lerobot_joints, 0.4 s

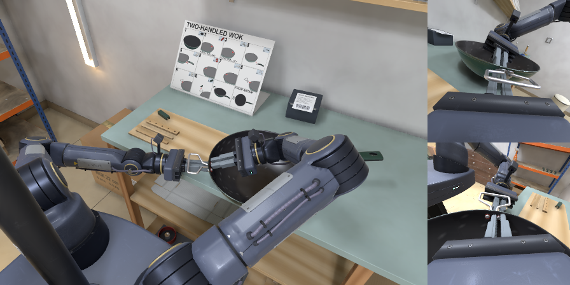R joints 19 61 24 80 21 75 41, 457 -30 83, -44 83 -35, 81 53 23, 8. L joints 65 97 61 121 66 2 3, 441 -4 67, 45 -89 -2, -88 -44 19, 7. Torso joints 528. Base. Camera -97 -351 746, 64 38 -67, 51 -86 0
{"right_j1.pos": 19.0, "right_j2.pos": 61.4, "right_j3.pos": 24.3, "right_j4.pos": 80.1, "right_j5.pos": 20.6, "right_j6.pos": 74.9, "right_j7.pos": 41.4, "right_grip.pos": 7, "left_j1.pos": 65.1, "left_j2.pos": 96.6, "left_j3.pos": 60.8, "left_j4.pos": 121.0, "left_j5.pos": 66.4, "left_j6.pos": 2.1, "left_j7.pos": 3.5, "left_grip.pos": 6, "t1.pos": 528.0, "forward.pos": 0.0, "left.pos": 0.0, "turn_left.pos": 0.0}

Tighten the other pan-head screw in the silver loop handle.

{"right_j1.pos": 11.5, "right_j2.pos": 59.5, "right_j3.pos": 12.3, "right_j4.pos": 80.6, "right_j5.pos": 30.4, "right_j6.pos": 77.6, "right_j7.pos": 89.9, "right_grip.pos": 6, "left_j1.pos": 64.6, "left_j2.pos": 97.4, "left_j3.pos": 61.4, "left_j4.pos": 120.7, "left_j5.pos": 66.4, "left_j6.pos": 1.4, "left_j7.pos": 3.3, "left_grip.pos": 4, "t1.pos": 527.8, "forward.pos": 0.0, "left.pos": 0.1, "turn_left.pos": 0.0}
